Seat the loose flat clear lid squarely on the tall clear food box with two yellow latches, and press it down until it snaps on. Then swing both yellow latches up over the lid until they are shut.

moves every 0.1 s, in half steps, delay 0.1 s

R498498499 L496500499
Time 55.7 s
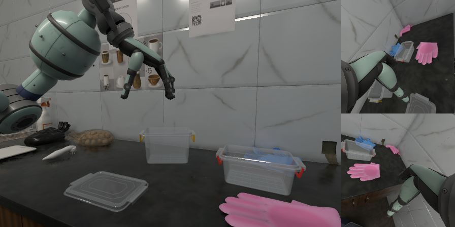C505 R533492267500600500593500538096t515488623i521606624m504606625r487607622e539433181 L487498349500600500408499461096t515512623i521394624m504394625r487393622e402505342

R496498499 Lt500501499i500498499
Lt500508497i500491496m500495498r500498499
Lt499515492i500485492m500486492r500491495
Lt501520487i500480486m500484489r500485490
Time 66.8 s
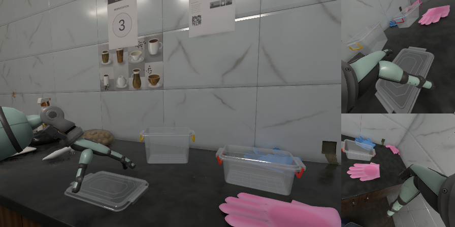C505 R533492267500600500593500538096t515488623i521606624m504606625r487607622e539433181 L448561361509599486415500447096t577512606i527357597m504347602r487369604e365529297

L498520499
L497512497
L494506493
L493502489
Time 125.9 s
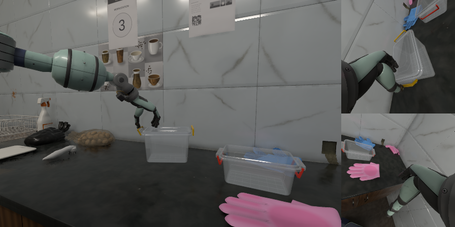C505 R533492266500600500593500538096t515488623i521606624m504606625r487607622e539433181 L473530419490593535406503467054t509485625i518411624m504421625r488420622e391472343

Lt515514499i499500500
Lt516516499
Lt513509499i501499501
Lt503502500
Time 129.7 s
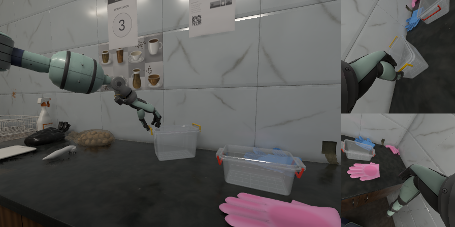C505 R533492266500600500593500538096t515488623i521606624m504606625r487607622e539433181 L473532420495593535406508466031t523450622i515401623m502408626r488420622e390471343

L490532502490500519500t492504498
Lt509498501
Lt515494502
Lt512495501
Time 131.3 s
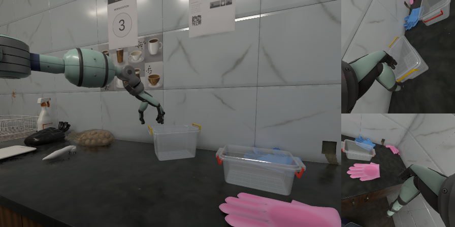C505 R533492267500600500593500538096t515488623i521606624m504606625r487607622e539433181 L477526421486596524407496464069t513483624i518395624m504405626r488409622e398476346

L529498507487494497500t501515500r500491500
L528498505489496497500t501512499r500492500
L526500504489496497500t501510498
L515498502
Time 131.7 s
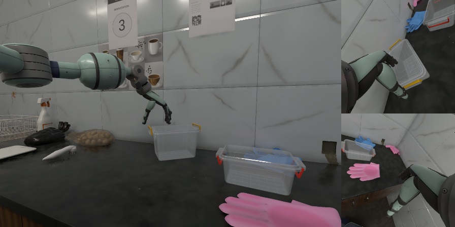C505 R533492267500600500593500538096t515488623i521606624m504606625r487607622e539433181 L484526423488598514408494462096t514506625i521394624m504394626r488396622e409480348

L504500499498498499500
hold
hold
hold
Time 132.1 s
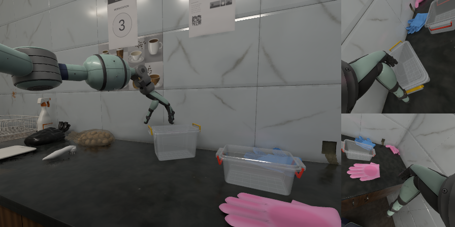C505 R533492267500600500593500538096t515488623i521606624m504606625r487607622e539433181 L487526423488599511408494461096t515512623i521394624m504394626r488393622e413481349

hold
hold
L497500497
L497500497
hold
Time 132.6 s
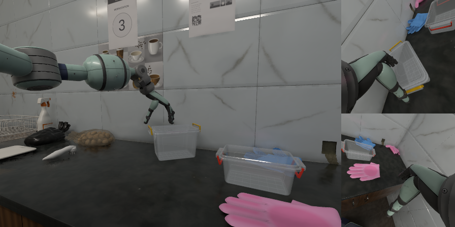C505 R533492267500600500593500538096t515488623i521606624m504606625r487607622e539433181 L487526423489599511408494461096t515512623i521394624m504394626r488393622e413481349

hold
L497514497500502500500
L497530497
L497536497
L496532499
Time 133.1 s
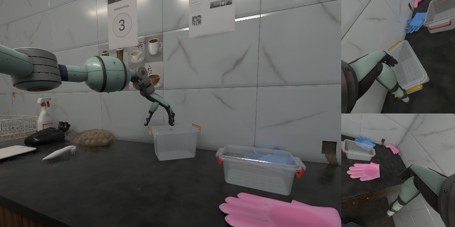C505 R533492267500600500593500538096t515488623i521606624m504606625r487607622e539433181 L487529423488599511408493461096t515512623i521394624m504394626r488393622e413482349

L493542498m501498500
L496550499
L496550501
L496546501493502512500m502499503
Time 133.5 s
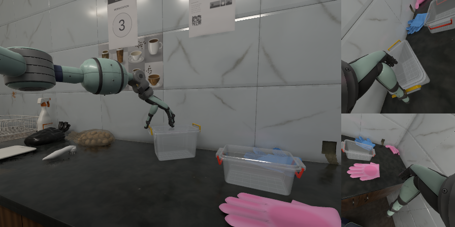C505 R532492266500600500593500538096t515488623i521606624m504606625r487607622e539433181 L487530423493599514408499461096t515512623i521393624m503394623r488393622e411483349

Li501501500m502498503
Lm503498503
Lm503497503
Li501502501
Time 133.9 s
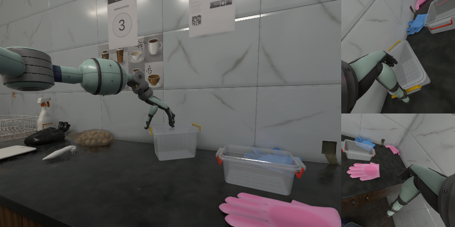C505 R533492266500600500593500538096t515488623i521606624m504606625r487607622e539433181 L487531423494599514408500461096t515512623i521394624m503395624r488393622e410483349

Lt501495501i500502501m502499502r500503500
Lt499482502i500501501m501500502r500505500
Lt498473502m501502501r500505500
Lt498466500i501502500m502511502r500505500
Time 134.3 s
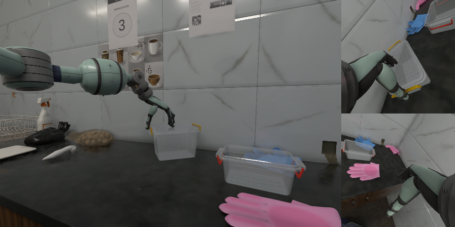C505 R532492266500600500593500538096t515488623i521606624m504606625r487607622e539433181 L487531423494599514408500461096t515505624i521393624m503394623r488397622e410483349

Lt499455496
Lt498454494
Lt498455492m502513503
Lt500456490m502515503
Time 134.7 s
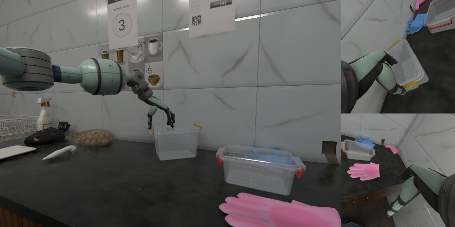C505 R532492266500600500593500538096t515488623i521606624m504606625r487607622e539433181 L487531423494599514408500461089t511493625i520391623m502388622r488401622e410483349

Lt503457490m502516504
L498542500493502512500m502515504
Lt507465491m502515504
Lt510469491m502515504
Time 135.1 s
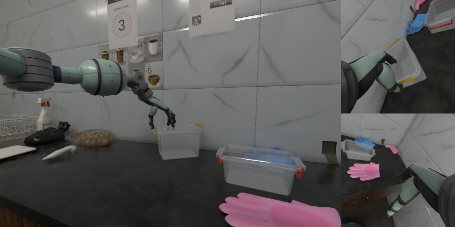C505 R532492266500600500593500538096t515488623i521606624m504606625r487607622e539433181 L487531423494599514408500461080t509481624i520389622m502383621r488401622e410483349

Lt511470492m502513504
Lt512471491
Lt511472491m501513504
L498536499t505481495i500504502m501508503
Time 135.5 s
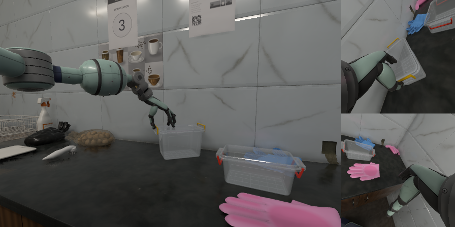C505 R532492266500600500593500538096t515488623i521606624m504606625r487607622e539433181 L487531423494599514408500462075t514475623i521389622m504382621r488401622e411483349

L500526498t500496500i500501501m500502501
L500510498t499502500i500501500m499501500
L500492498493496512500r500499500
L498474499494490508500t500501500r500498500
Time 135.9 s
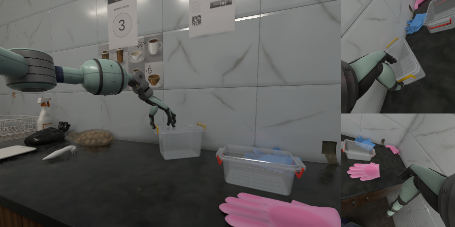C505 R533492267500600500593500538096t515488623i521606624m504606625r487607622e539433181 L487531423492599512408497462077t513477624i521388621m503382621r488401622e411483349

L498458499494478500500t500501500r500498500
L504454499494464493500t500504500m500501501r500496500
L516474504493448487500t501513501i500499500m501506503r500494500
L529498507490438484500t501519501i500500501m501508503
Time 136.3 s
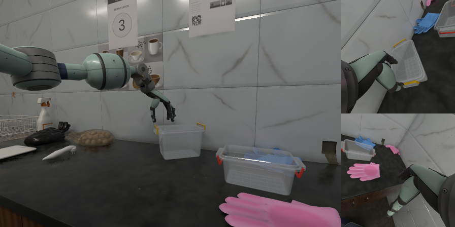C505 R533492267500600500593500538096t515488623i521606624m504606625r487607622e539433181 L488523424492600506417497444078t513481624i521393624m503383622r488397622e412481349

L534510512490434484500t502523500i500501500m500507502
L536510512491432482500t501520499m500505502
L533510508491432482500t501514498
L531508507491432482500m500502501
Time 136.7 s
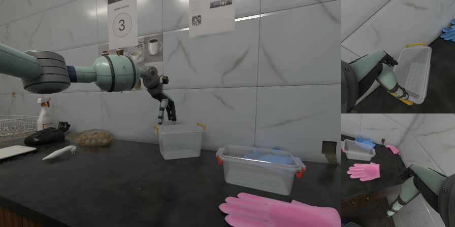C505 R533493267500600500593501538096t515488623i521606624m504606625r487607622e539433181 L497525426504600498452500412096t514508624i521397625m504392625r488393622e418483349

L531508507491432482500
L528512505489432482500
L521518503489432482500t500501500
L513518501492442483500
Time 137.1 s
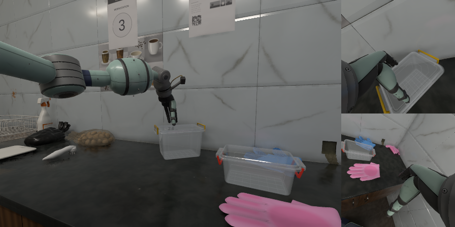C505 R533492267500600500593500538096t515488623i521606624m504606625r487607622e539433181 L504527428519598496500496400096t515512623i521398625m504393625r488393622e428486349

L503510497496466491500
L497510495497488497500i500496499
Lm499503501r499500500
Lm498503501
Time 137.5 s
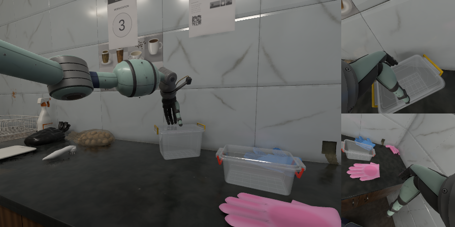C505 R533492267500600500593500538096t515488623i521606624m504606625r487607622e539433181 L506528428525597499521494402096t515512623i521396625m505391625r488393622e434487349

Lm498502501
Lt500504498i500494497m498500499
Lt498512494i500486492m499492495r499495497
Lt500518489i500481487m499484489r499487492
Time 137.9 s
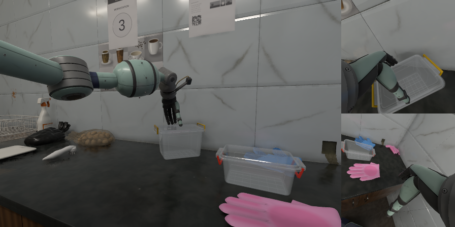C505 R533492267500600500593500538096t515488623i521606624m504606625r487607622e539433181 L506528429525597499521494402096t515514622i521391623m505391624r488392621e434487349

Lt501519487i500483486m499483487r499481486
Lt499511490i500489490
Lt500505495m500493494
Lt500502497i500498499r500496496
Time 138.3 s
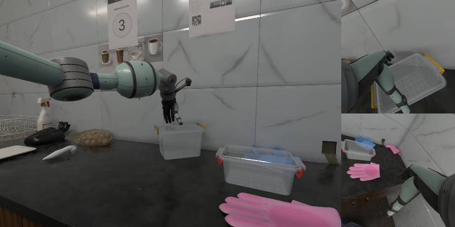C505 R533492267500600500593500538096t515488623i521606624m504606625r487607622e539433181 L506530429525597498521493402096t514535608i521371607m504373611r487372608e434488349

hold
L496502499500498502500r500498498e542496494
L496516501504496509500
L498526500506494515500
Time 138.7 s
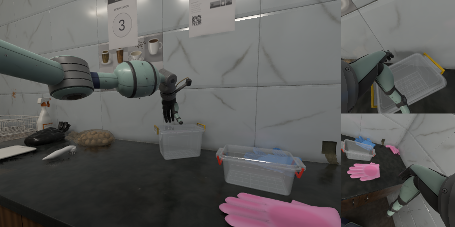C505 R533492267500600500593500538096t515488623i521606624m504606625r487607622e539433181 L506530429524597498522493403096t515536606i521370607m504370608r487369604e434487349

L499528496505496513500
L499524496504498507500
L495524497
L495520495
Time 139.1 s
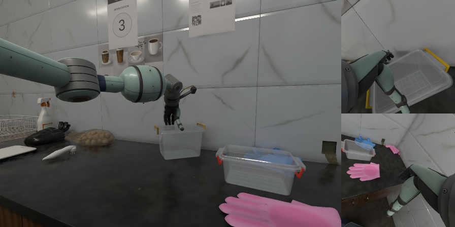C505 R533492267500600500593501538096t515488623i521606624m504606625r487607622e539433181 L506536430516599502524498403096t515536606i521370607m504370608r487369604e438488348

L493512496
hold
hold
Li500502501m500501500r500501501
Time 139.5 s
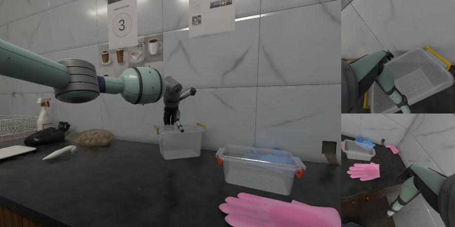C505 R533492267500600500593500538096t515488623i521606624m504606625r487607622e539433181 L506537429516599502524498403096t517537606i521370607m504370608r487369604e439489348

Li500506505m500504504r500504504
Lm500505504r500505504
Li500505504m500505504r500505504
Li500506504m500505504r500505504
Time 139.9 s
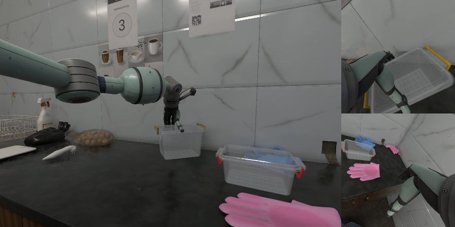C505 R533492267500600500593500538096t515488623i521606624m504606625r487607622e539433181 L506537429516599501524497403096t516537606i521375612m504374612r487373608e439489348

Li500505504m500505504r500504504
Li500504504m500505504r500504504
Li500499499m500505503r500505504
Lm500505504r500506504
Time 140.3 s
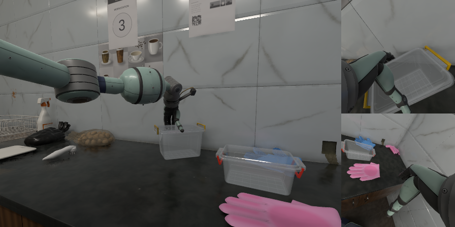C505 R533492267500600500593500538096t515488623i521606624m504606625r487607622e539433181 L506537429516599501524497403096t516537606i521379615m504380617r488379613e439489348

Lm500504503r500507504
Lm500504503r500501500
Lm500505503
Lt499498502m500501500r500502501
Lt499495504i500503502r500502501
hold
Li500502501m500502500r500503501
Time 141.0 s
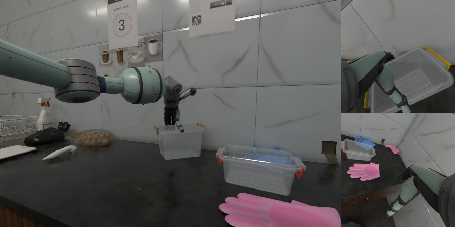C505 R533492267500600500593500538096t515488623i521606624m504606625r487607622e539433181 L506537429516599501524497403096t517536607i521380615m504384620r487381614e439489348

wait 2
L492504492502502501500r500502501
L484502485502506501500
L473502476502512500500
L463500468502516500500t497496502
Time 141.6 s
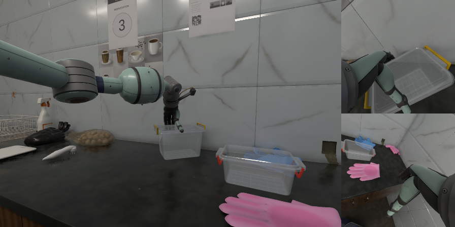C505 R533492267500600500593500538096t515488623i521606624m504606625r487607622e539433181 L505537428516599501522498403096t517536607i521380614m504385620r488382614e436489348

L459500467502518500500
L461502466502520500500
L468502471500516500500
L473502476500512500500
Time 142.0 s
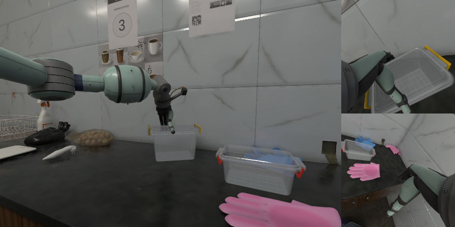C505 R533492267500600500593500538096t515488623i521606624m504606625r487607622e539433181 L498537422516599500510499400096t517536606i521380614m504385620r487382614e421488349

L484504485500508500500
hold
L495502497t497497502
hold
